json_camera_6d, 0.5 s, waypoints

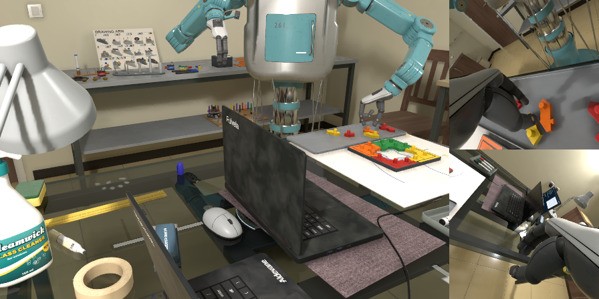R -12 -312 1268, 1 93 37, 9 37 -93, 31, tips 15 24 124, 24 70 125, 6 70 125. L 545 -102 1373, 1 93 36, 93 12 -35, 12, tips 15 -27 125, 15 -66 126, 7 -43 74. Base. Camera 469, -1 -93 -37
{"right": {"position": [-0.012, -0.312, 1.268], "rotation": [0.996, -0.040, 0.077, 0.086, 0.368, -0.926], "gripper": 0.031, "thumb": [0.015, 0.024, 0.124], "index": [0.024, 0.070, 0.125], "middle": [0.006, 0.070, 0.125]}, "left": {"position": [0.545, -0.102, 1.373], "rotation": [0.370, -0.338, 0.865, 0.929, 0.124, -0.349], "gripper": 0.012, "thumb": [0.015, -0.027, 0.125], "index": [0.015, -0.066, 0.126], "middle": [0.007, -0.043, 0.074]}, "base": [0.000, 0.000, 0.000]}

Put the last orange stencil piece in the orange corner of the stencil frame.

{"right": {"position": [-0.012, -0.312, 1.268], "rotation": [0.996, -0.040, 0.078, 0.087, 0.371, -0.924], "gripper": 0.031, "thumb": [0.015, 0.024, 0.124], "index": [0.024, 0.070, 0.126], "middle": [0.006, 0.071, 0.125]}, "left": {"position": [0.549, -0.105, 1.393], "rotation": [0.450, -0.333, 0.829, 0.893, 0.157, -0.422], "gripper": 0.012, "thumb": [0.015, -0.027, 0.125], "index": [0.015, -0.066, 0.126], "middle": [0.007, -0.043, 0.073]}, "base": [0.000, 0.000, 0.000]}
